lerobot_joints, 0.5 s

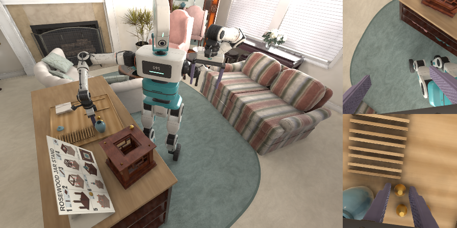R joints 89 73 -114 103 84 -66 76, 400 -407 824, 0 0 -100, -71 -71 0, 40. L joints 8 136 24 105 -36 102 -152, 298 324 1267, 0 0 -100, 0 -100 0, 128. Torso joints 392. Base. Camera 1082 317 1716, -73 -15 -67, -25 97 6
{"right_j1.pos": 89.1, "right_j2.pos": 73.0, "right_j3.pos": -113.7, "right_j4.pos": 103.2, "right_j5.pos": 83.9, "right_j6.pos": -66.4, "right_j7.pos": 76.4, "right_grip.pos": 31, "left_j1.pos": 8.0, "left_j2.pos": 136.4, "left_j3.pos": 23.8, "left_j4.pos": 104.5, "left_j5.pos": -35.6, "left_j6.pos": 102.1, "left_j7.pos": -152.2, "left_grip.pos": 100, "t1.pos": 391.8, "forward.pos": 0.0, "left.pos": 0.0, "turn_left.pos": 0.0}

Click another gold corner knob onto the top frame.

{"right_j1.pos": 88.5, "right_j2.pos": 73.0, "right_j3.pos": -113.8, "right_j4.pos": 103.0, "right_j5.pos": 83.5, "right_j6.pos": -65.5, "right_j7.pos": 76.3, "right_grip.pos": 0, "left_j1.pos": 8.0, "left_j2.pos": 136.4, "left_j3.pos": 23.8, "left_j4.pos": 104.5, "left_j5.pos": -35.6, "left_j6.pos": 102.1, "left_j7.pos": -152.2, "left_grip.pos": 100, "t1.pos": 391.8, "forward.pos": 0.0, "left.pos": 0.0, "turn_left.pos": 0.0}
